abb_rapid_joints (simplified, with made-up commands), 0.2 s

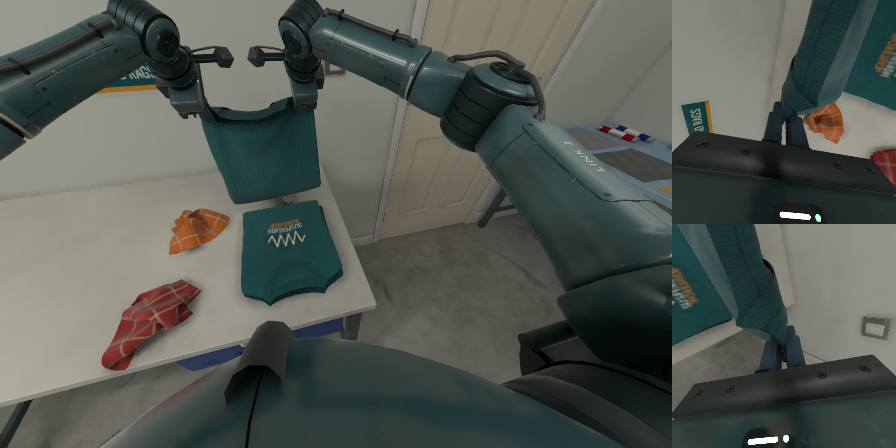R joints 99 13 -83 56 64 -71 -44, 715 -83 1183, 67 1 -74, 74 0 67, 8. L joints 98 20 -81 61 63 -73 -48, 712 136 1185, 66 0 -75, -75 1 -66, 7. Torso joints 447. Base. Head -14 46. Camera 108 -20 1376, 68 -17 -72, -25 -97 0
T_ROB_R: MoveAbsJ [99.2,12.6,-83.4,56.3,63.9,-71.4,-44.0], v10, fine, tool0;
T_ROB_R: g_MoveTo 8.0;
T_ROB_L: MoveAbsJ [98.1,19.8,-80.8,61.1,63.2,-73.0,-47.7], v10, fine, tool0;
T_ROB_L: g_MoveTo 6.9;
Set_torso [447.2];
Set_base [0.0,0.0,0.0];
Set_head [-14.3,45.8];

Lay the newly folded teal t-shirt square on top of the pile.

T_ROB_R: MoveAbsJ [97.7,10.0,-83.5,51.0,63.3,-68.9,-46.0], v150, fine, tool0;
T_ROB_R: g_MoveTo 5.2;
T_ROB_L: MoveAbsJ [96.6,18.5,-80.9,57.6,62.5,-70.3,-49.2], v100, fine, tool0;
T_ROB_L: g_MoveTo 5.3;
Set_base [0.0,0.1,0.0];
